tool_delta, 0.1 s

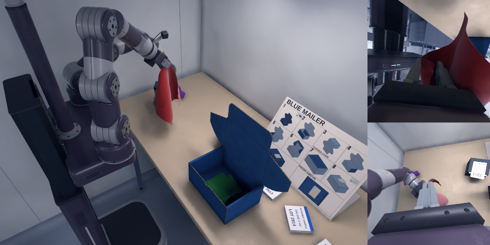R -92 573 1051, 43 74 51, 67 12 -73, 2. L -138 786 1053, -18 27 -95, 98 1 -18, 38. Base. Camera 951, -2 66 75, 100 3 0

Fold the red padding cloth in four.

R500500500500500500499 L500500503500500500500 B500500500
